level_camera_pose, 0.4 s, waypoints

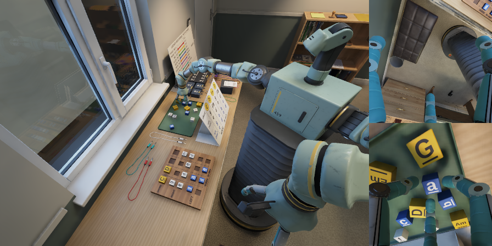R -64 976 1171, 0 100 0, 97 0 26, 43, tips 0 -30 146, 26 15 147, -26 15 147. L 182 468 117, 0 100 0, -59 0 81, 142, tips 0 82 147, 71 -41 147, -71 -41 147. Base. Camera 1820, -4 73 68, 100 6 0
R484744543500600500597500526043t500500500i500500500m500500500 L546617279500600500441500581142t500500500i500500500m500500500 B500500500

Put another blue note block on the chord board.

R484747543500600500597500526043m501500500
